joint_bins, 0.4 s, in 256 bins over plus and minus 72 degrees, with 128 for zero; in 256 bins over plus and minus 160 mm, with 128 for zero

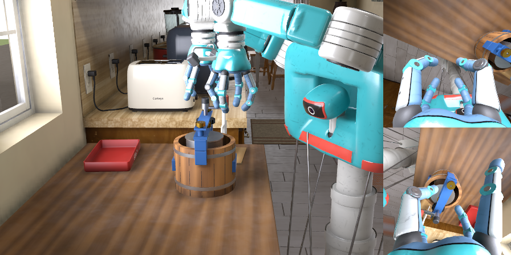R joints 110 46 -79 96 115 -92 125, 422 -99 296, 0 0 -100, 62 -78 0, 50, tips 0 -31 123, 90 0 114, 0 31 123, -90 0 114. L joints 104 40 -68 91 -72 100 28, 432 72 301, 1 0 -100, 67 -74 0, 49, tips 0 31 123, 31 0 123, 0 -31 123, -31 0 123. Torso joints 435. Base. Camera 875 961 534, -35 -90 -28, -93 37 -3

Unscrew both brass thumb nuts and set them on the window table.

128 128 128 128 128 128 128 101 128 128 128 128 128 128 128 128 128 128 128 128 128 128 128 128 128 128 128 100 128 128 128 128 128 128 128 128 128 128 128 128 128 125 136 107
